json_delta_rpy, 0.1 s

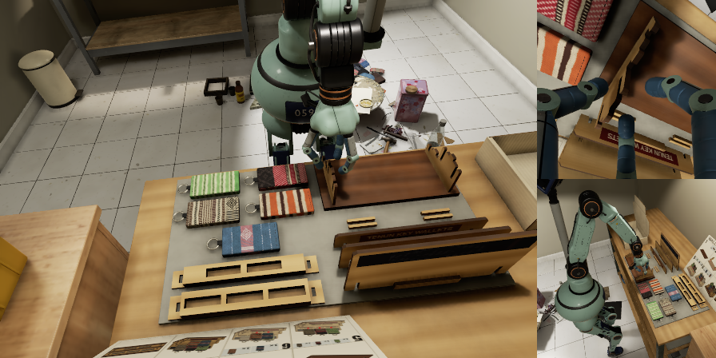R 379 -3 92, 17 1 -99, 1 100 1, 41, tips 0 -28 146, 25 15 147, -25 14 147. Base. Camera 845 -143 612, -65 -1 -76, 9 99 -8

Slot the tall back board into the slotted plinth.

{"arm": {"position": {"x": 13.6, "y": 5.8, "z": 11.8}, "rotation": {"roll": 0.4, "pitch": -1.4, "yaw": -3.8}}}
